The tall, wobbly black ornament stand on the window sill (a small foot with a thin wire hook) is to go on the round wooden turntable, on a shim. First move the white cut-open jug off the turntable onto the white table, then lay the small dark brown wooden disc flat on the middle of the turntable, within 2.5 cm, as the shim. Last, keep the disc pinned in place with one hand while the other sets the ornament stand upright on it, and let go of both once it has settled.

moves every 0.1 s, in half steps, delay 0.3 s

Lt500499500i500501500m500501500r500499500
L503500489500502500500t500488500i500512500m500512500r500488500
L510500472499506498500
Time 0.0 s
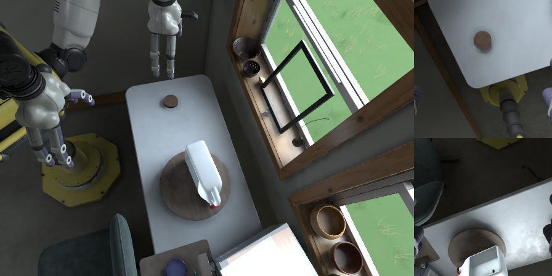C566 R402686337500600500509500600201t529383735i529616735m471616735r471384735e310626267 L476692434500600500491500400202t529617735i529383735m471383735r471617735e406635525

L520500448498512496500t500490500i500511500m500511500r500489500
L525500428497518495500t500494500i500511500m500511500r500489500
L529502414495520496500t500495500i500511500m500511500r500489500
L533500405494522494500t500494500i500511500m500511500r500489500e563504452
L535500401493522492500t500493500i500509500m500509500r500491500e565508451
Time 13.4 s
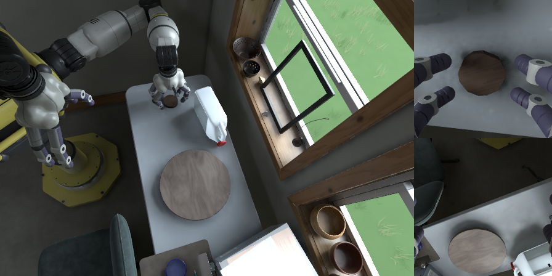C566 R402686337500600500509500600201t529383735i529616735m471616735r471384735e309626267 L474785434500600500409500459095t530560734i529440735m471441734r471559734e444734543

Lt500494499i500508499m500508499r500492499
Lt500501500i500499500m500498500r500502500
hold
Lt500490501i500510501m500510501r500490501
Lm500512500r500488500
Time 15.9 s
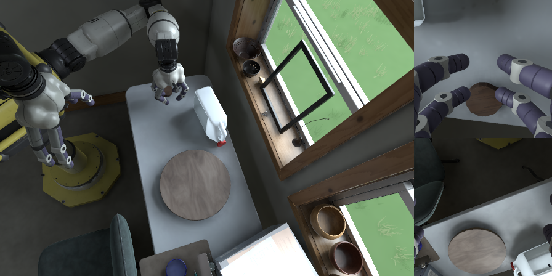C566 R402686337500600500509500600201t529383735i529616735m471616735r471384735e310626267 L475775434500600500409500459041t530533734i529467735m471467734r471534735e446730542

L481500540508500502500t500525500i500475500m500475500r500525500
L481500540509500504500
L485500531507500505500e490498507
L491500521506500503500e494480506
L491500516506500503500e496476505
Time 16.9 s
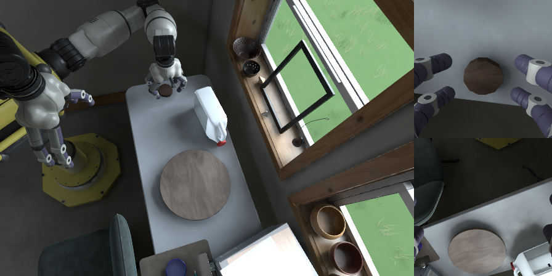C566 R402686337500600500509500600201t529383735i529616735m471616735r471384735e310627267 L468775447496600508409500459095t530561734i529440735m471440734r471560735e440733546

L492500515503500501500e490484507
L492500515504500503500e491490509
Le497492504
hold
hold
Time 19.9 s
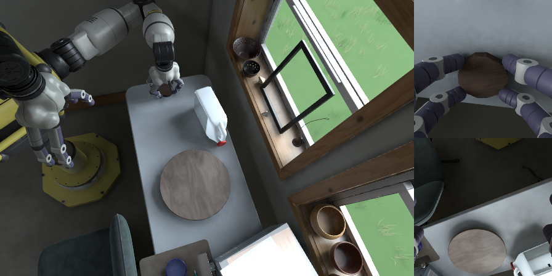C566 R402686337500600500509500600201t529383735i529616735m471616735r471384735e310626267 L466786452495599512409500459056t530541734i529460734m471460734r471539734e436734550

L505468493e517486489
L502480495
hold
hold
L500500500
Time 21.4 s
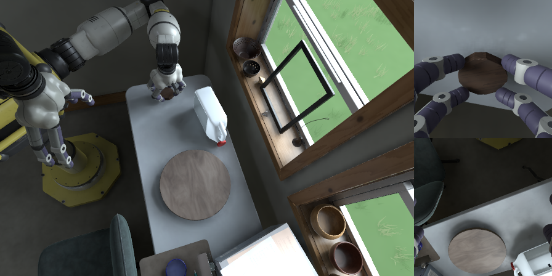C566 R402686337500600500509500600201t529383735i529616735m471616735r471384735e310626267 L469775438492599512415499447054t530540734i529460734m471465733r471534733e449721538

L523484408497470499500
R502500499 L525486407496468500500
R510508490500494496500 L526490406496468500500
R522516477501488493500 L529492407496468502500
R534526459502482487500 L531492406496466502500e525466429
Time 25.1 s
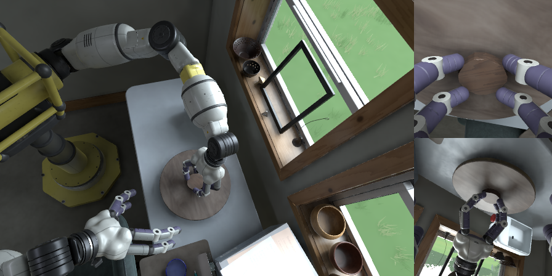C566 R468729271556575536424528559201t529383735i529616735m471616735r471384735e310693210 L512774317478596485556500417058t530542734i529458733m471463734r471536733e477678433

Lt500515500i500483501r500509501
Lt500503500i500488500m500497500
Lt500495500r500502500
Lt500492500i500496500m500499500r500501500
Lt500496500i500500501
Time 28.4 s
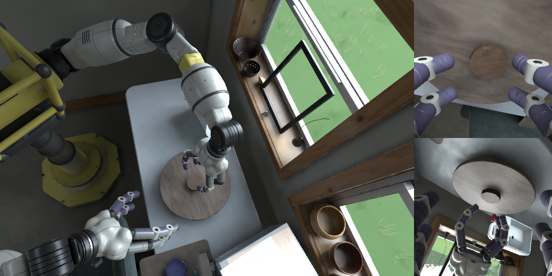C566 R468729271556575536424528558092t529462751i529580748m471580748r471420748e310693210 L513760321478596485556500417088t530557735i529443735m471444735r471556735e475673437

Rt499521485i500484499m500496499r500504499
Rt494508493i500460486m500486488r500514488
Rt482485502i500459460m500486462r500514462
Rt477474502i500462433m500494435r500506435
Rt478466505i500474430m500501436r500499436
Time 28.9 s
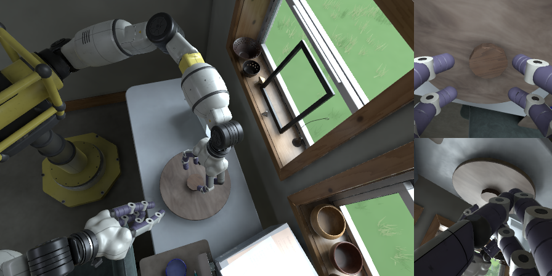C566 R468729271556575536424528559000t529535731i529553752m471523750r471477750e310693210 L513760321478596485556500417088t530557735i529443735m471444735r471556735e475673437

Rt492482501i500484451m500505464r500495464
Rt494488499i500507484m500505484r500495484
Rt496495499i500504496m500503495
Rt497497500i500503498m500503497r500497496
Rt499500501i500500498m500502499 L500490500t500488500i500512500m500512500r500488500
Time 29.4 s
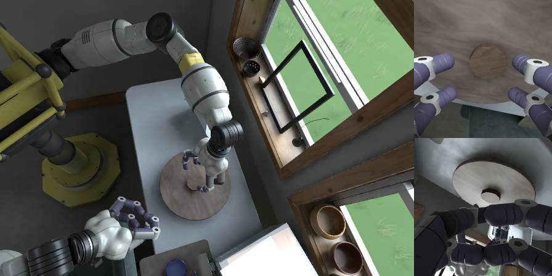C566 R467729271556575536424528559000t504503734i529516677m471514677r471486678e310693210 L513760321478596485556500417088t530557735i529443735m471444735r471556735e475673437

L501474502
Rt500500501 L506450503500500496500t500488500i500513500m500512500r500488500
L517428507502502492500t500487500i500513500m500513500r500487500
Rt500501500 L533424514508506485500t500487500i500513500m500512500r500487500e487478489
Ri500499499 L550436521510510476500t500487500i500513500m500513500r500487500e495492491
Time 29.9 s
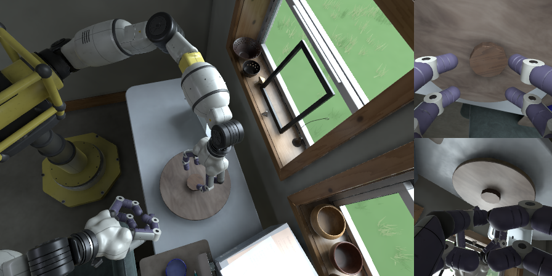C566 R468729271556575536424528559000t500499734i529519674m471518673r471482673e310693210 L514756322478596485556500417067t530546735i529453735m471453735r471546735e473670437

Rt500501500 L560452527512512471500t500487500i500513500m500513500r500487500e497496495
L563458528512514468500t500498499i500502499m500502499r500498499e496494497
R506502506 L561460528512514468500t500495499i500508498m500507498r500492498e495490498
R514508517 L564462529512514468500t500497500i500505500m500505500r500495500e494486501
R528520535 L565462528513512466500t500494499i500507499m500507499r500493499e491482505
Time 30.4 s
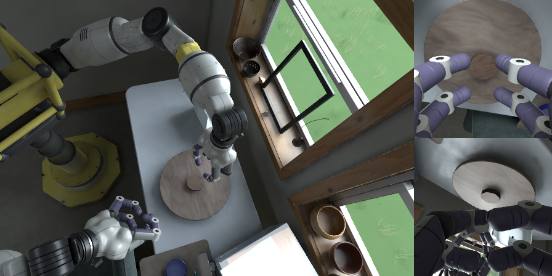C566 R468729271556575536424528559000t500500734i529518673m471518673r471482673e310693210 L526738327496600493549495413029t530526735i529472735m471472735r471528735e472667436

R541528551 L564462529513512466500t500491497i500512496m500513496r500488496e489476508
R548536560500500500500 L564462529513514466500t500499500i500502500m500502500r500498500e486474512
R554536566 L564462529511514467500t500496499i500506498m500506498r500494498e487476518
R555536568 L564464529511512467500t500504502i500494503m500494503r500506503e489478522
R557538572 L565460531511512467500e490478524
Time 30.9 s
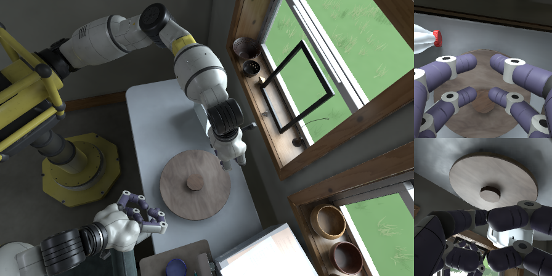C566 R475734280555575537423528558000t500500734i529518673m471518673r471482673e319695216 L545727336525597503535493407011t530519732i529482732m471482732r471517732e469662437

R556538570 L565464531511514467500e493482529
R558542569 L565464531511514467500e493486533
R558544564 L565466533511514467500e494488535
R554542553 L565464531511514467500e494492540
R544536540 L564464529509514466500
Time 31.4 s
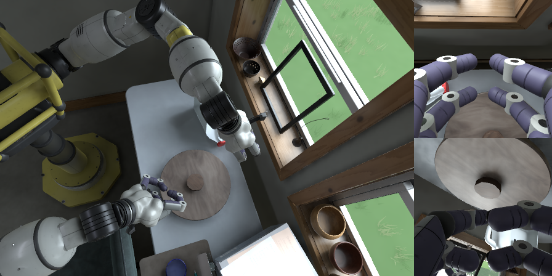C566 R490744299554575537423527558000t500500734i529518673m471518673r471482673e336698230 L564716344552585508522496402019t530522734i529478735m471477734r471522735e467657443

R532532526 L566464530509514466500
R521518514 L565466533511514467500
L565464531511514467500e502504542
L562466530510514467500
R499500498 L559470529509514470500
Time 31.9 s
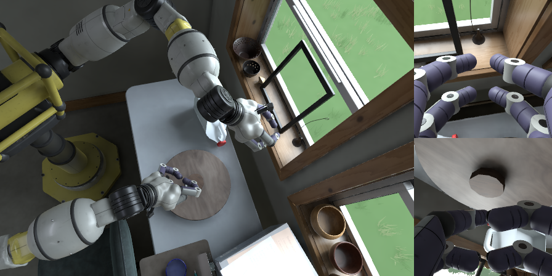C566 R501754310554575537423527558000t500500734i529518673m471518673r471482673e344703239 L581706352573568508510500401019t530522734i529478735m471477735r471522735e466655450

R500502500502500499500 L550476525509512475500
L537482518506508481500
L521492509502504487500
L509498504501502493500
hold
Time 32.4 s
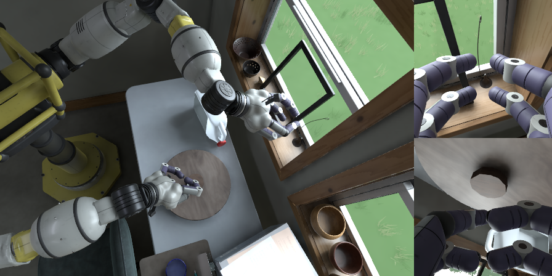C566 R502755311556574537424528559000t500500734i529518673m471518673r471482673e345703240 L599695361590544504499510400019t530522734i529477735m471477735r471522735e466656461

hold
R500500500
R500510500 L508500502
R500526500 L524500507501502502500
R500548500 L545508507e512520493
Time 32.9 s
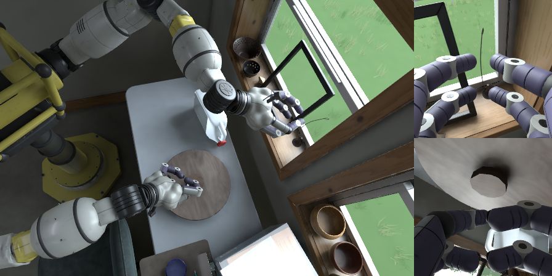C566 R502755311556574537424528559000t500500734i529518673m471518673r471482673e345703239 L601694361592540503498511401019t530522734i529477735m471477735r471522735e466656462

R501564497 L562518505
R501564497 L565526503
R499550498 L557524501
R498532501 L544518501
R500522500498500501500 L536514499
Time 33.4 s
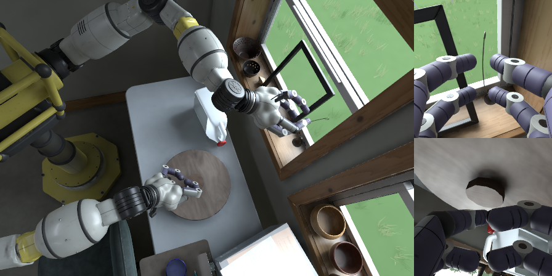C566 R502766310556574537424528559000t500500734i529518673m471518673r471482673e345710238 L612697363591541502498511401019t530522734i529477735m471477735r471522735e469661457

R500514500 L524512498
R500506500 L509506500
hold
hold
hold
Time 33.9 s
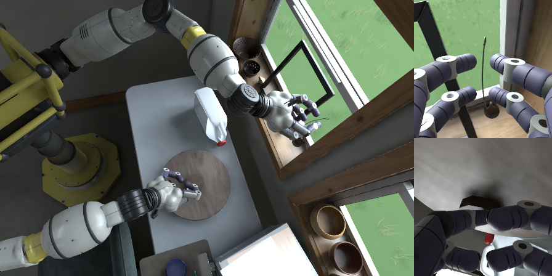C566 R502772311556574537424528558000t500500734i529518673m471518673r471482673e345712238 L622701363591541502498511401019t530522734i529477735m471477735r471522735e471664453

Rt501501501
L502500499
L504500500
L507502501500502500500
Rt502500500
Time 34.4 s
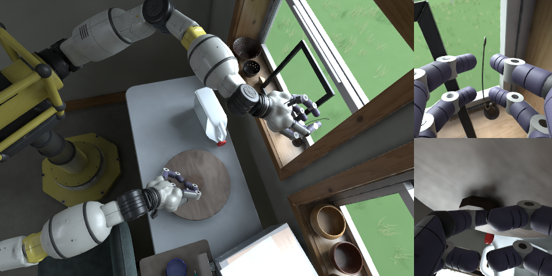C566 R502772310556574537424528558000t499500735i529518673m471518673r471482673e345712238 L622701363591540502497511401019t530522734i529477735m471477735r471522735e471664453

hold
hold
hold
L502502499499500498500
Rt502501501 L502504499
hold
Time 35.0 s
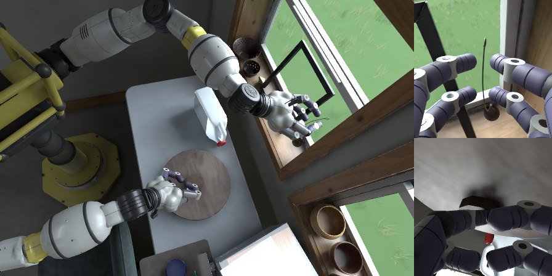C566 R502772311556574537424528558000t500500734i529518673m471518673r471482673e345712238 L623701363592540501497511401019t530522734i529477735m471477735r471522735e471665453

hold
R500508500
hold
Rt502500500
L503502501
L504504500
Rt502501500
hold
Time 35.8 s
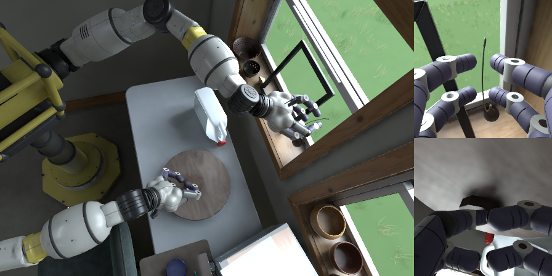C566 R502772311556574537424528558000t500500735i529518673m471518673r471482673e345712238 L623702363592540501497510401019t530522734i529477735m471477735r471522735e471665453

L500500500
hold
Lt500495500i500505500m500505500r500495500
Rt502501501
Lt500495500i500506500m500505500r500495500
Lt500496500i500506500m500505500r500494500
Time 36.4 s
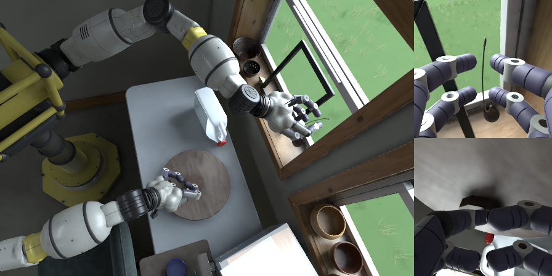C566 R502772311556574537424528558000t500500734i529518673m471518673r471482673e345712238 L623702363592540501497511401018t530521734i529478735m471478735r471522735e471665453

Lt500496500i500506500m500505500r500495500
Lt500496500i500506500m500505500r500494500
Lt500496500i500506500m500505500r500494500
Lt500496500i500501500m500505500
Lt500499499i500504498m500503498r500497498
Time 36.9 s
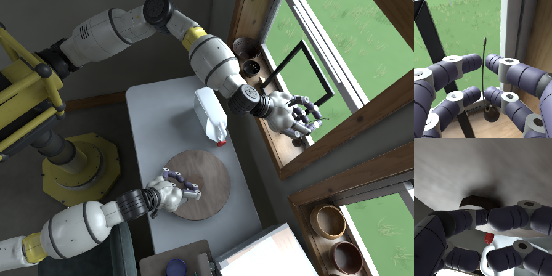C566 R502772311556574537424528558000t500500735i529518673m471518673r471482673e345712238 L623702363592540501497511401002t530514734i529487735m471485735r471514735e471665453

Lm500503498
L500500500
L500492500m500502499
L500486500
L500482500
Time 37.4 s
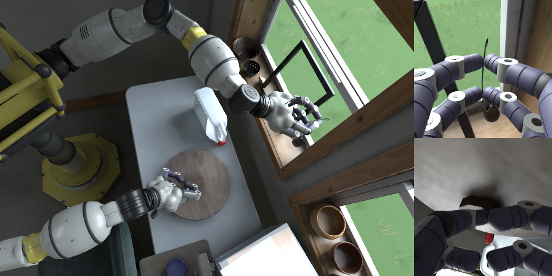C566 R502772311556574537424528558000t500500735i529518673m471518673r471482673e345712238 L623702363592540501497510401000t530513734i529489735m471487734r471512735e471665453

Rt502501500 L502484499e501500497
L502490499e502504499
Re502494504
hold
hold
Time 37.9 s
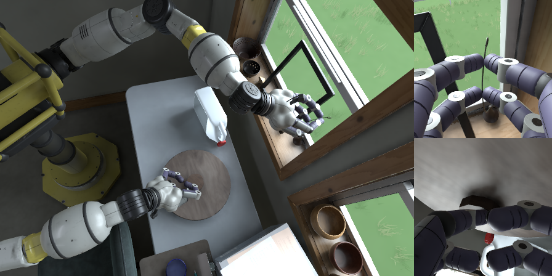C566 R502772311556574537424528558000t500500735i529518673m471518673r471482673e345712238 L623698363592540501497511401000t530513734i529489735m471487734r471512734e471665453

L483502498
L463500495500504500500
L437496493500506500500
L421496493500508500500e486484553
L410498489501510502500e484486559
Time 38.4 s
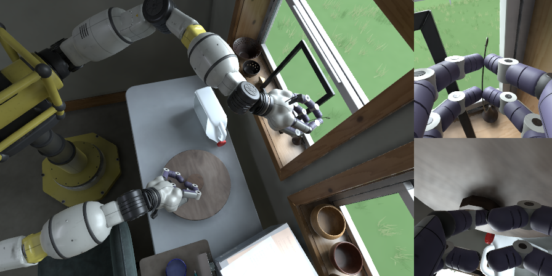C566 R502772311556574537424528558000t500500734i529518673m471518673r471482673e345712238 L619698362592539500495511401000t530513734i529489735m471487734r471512734e470663456

L406498490501510502500e484486554
R500508500498500501500 L400498488501510502500e483486552
L402500487500510504500e483490548
L405506483500514504500e484494550
L407510480502518504500e486500553
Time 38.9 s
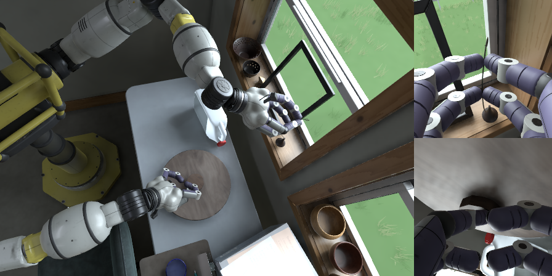C566 R502772311556574537424529558000t500500734i529518673m471518673r471482673e345712238 L594697359592538492487511402000t530513734i529489735m471487734r471512734e466659472

L411516478502524504500e488510559
Rt502501501 L411522473500530504500e491520564
L414524471499532503500e493528563
L412526468499532503500e494532560
Rt502500501 L412526468499534503500e495534557
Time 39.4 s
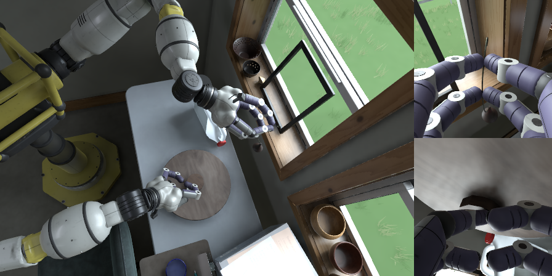C566 R502772311556574537424529558000t500500734i529518673m471518673r471482673e345712238 L570699353589538477470512405000t530513734i529489735m471487734r471512734e463660484

L412526468499536503500e494536556
L412524468501536502500e495536550
L412528468502536504500e495536546
R500508500 L412526468499536503500e496536543
L414526467499534503500e498534538
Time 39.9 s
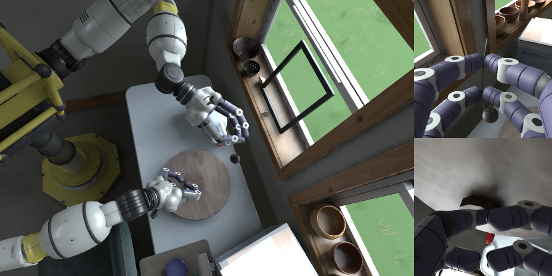C566 R502772311556574537424529558000t500501735i529518673m471518673r471482673e345712237 L543706343577539449441512420000t530514734i529489735m471487734r471512734e461669502

L417526465499534503500t500498499i500502499
L419530464499534503500
Rt502499500 L431532465499528503500
L444532464501520502500
L462530468501512502500
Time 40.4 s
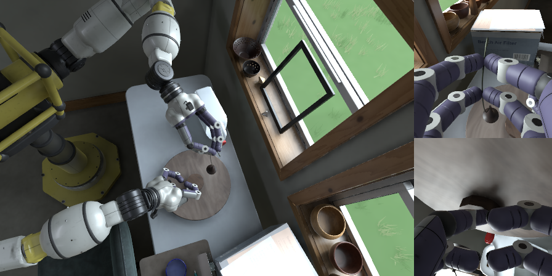C566 R502772311556574537424529558000t500500735i529518673m471518673r471482673e345711237 L519714332558539429420512441000t530513734i529489735m471487734r471512734e460677510

Rt502500501 L478526476
L491514487
hold
L500500500
hold
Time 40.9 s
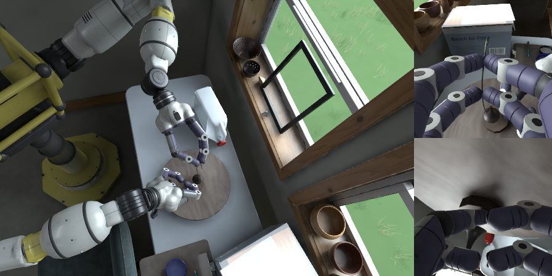C566 R502772311556574537424529558000t500500735i529518673m471518673r471482673e345711238 L509721325551540424415511448000t530513734i529489735m471487734r471512734e462677506

Rt501501501
hold
L500506500
L499516498
L500522496
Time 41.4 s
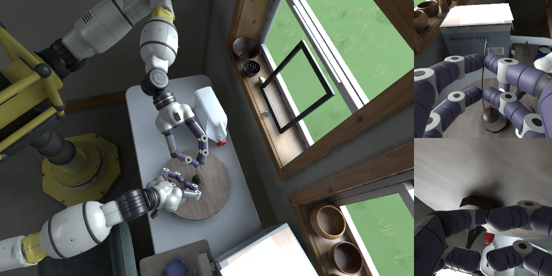C566 R502772311556574537424529558000t500500735i529518673m471518673r471482673e345711238 L509720325551540424415511449000t530513734i529489735m471487734r471512734e462677506

Rt502500500 L500520496
L499516498
L500514500
L500512500
hold
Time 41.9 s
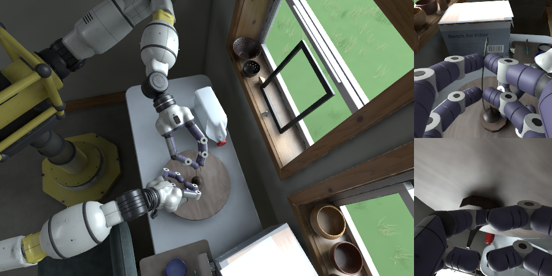C566 R502772311556574537424529558000t500500735i529518673m471518673r471482673e345711238 L509725324551540424415511449000t530513734i529489735m471487734r471512734e463678505

hold
Rt501501500 Lt500499500i500501500m500502500r500499500
Lt500501500i500501500m500501500r500500501
Lt500502500i500498500m500498500r500502500
Lt500504500i500496500m500496500r500504500
Lt500509500i500488500m500490500r500510499
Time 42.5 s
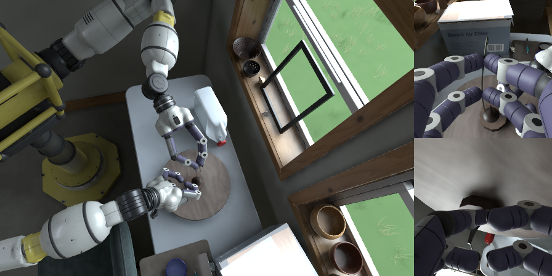C566 R502772311556574537424529558000t500500735i529518673m471518673r471482673e345711238 L509726324551540424415511449000t530513734i529488735m471487735r471512735e463679506

Lt500507500i500490500
Lm500494500
Rt502502500 Lm500498500
L497496506
L488490520
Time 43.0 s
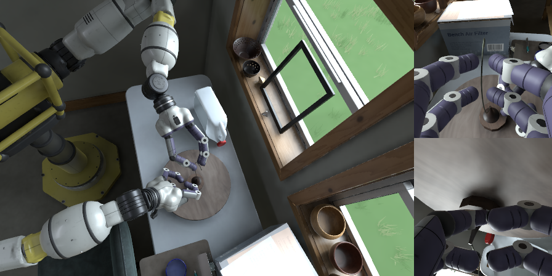C566 R502772310556574537424529558000t500500735i529518673m471518673r471482673e345711238 L509726324551540424415511449018t530522734i529478735m471478735r471521734e463679505

Rt502501501 L478484535
L473478542e484528550
L465472553e479536557
L457464568e469542569
R495498498 L455452572
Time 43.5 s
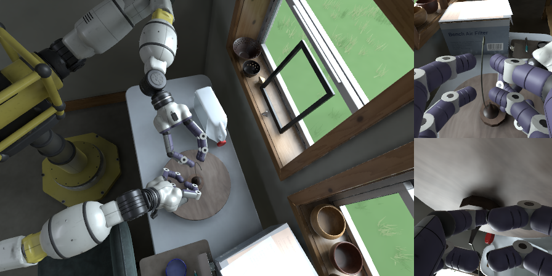C566 R502772310556574537424529558000t500500735i529518673m471518673r471482673e345711237 L505723330551540424415511449020t530522734i529477735m471477735r471523734e460682513

R487484493t502501500 L458444566
R477460483 L468448549
R461438474t499500499 L475456534
R448428467t498499500 L487472518
R441428459 L497490506
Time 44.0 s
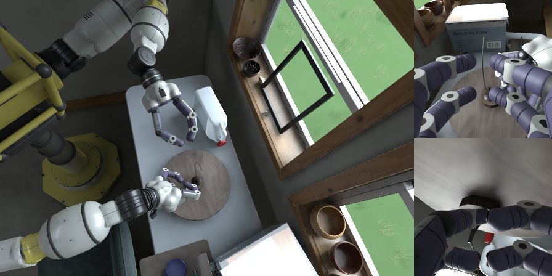C566 R500770310556574536424529558000t502501735i529518673m471518673r471482673e342709235 L494711347551539423415511449020t530522734i529477735m471477735r471523734e453694529

R441432459 L502500499500500500500
R443434462
R452442469 L500500500
R465460478
R480478488
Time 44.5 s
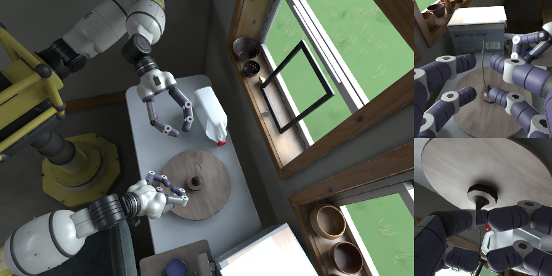C566 R486751300557574536425530559000t500500735i529518673m471518673r471482673e328698222 L491707350550540423414511449020t530522734i529477735m471477735r471523734e452695531

hold
R500498500
hold
hold
hold
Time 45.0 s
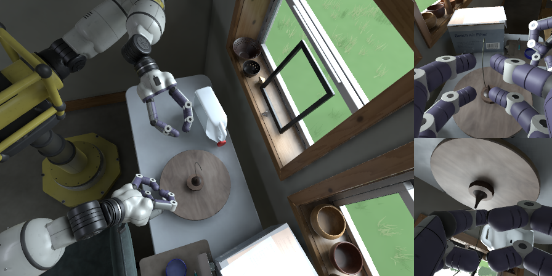C566 R479743295556574536424529558000t500500735i529518673m471518673r471482673e324696219 L491706350551540423415511449020t530522734i529477735m471477735r471523734e451695531

hold
hold
hold
hold
hold
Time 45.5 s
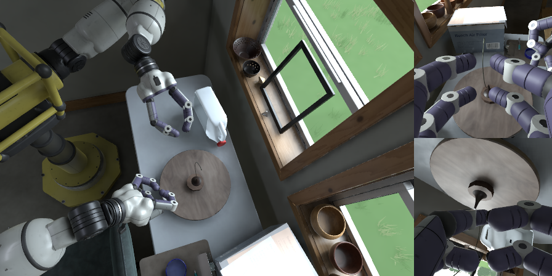C566 R479743295556574537424528558000t500500735i529518673m471518673r471482673e324696220 L491706350551540423415511449020t530522734i529477735m471477735r471523734e452695531

hold
hold
hold
hold
hold
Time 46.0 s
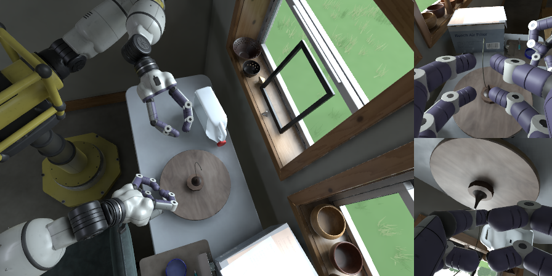C566 R479743295556574537424528558000t500500735i529518673m471518673r471482673e324696220 L491706350551540423415511449020t530522734i529477735m471477735r471523734e452695531

done
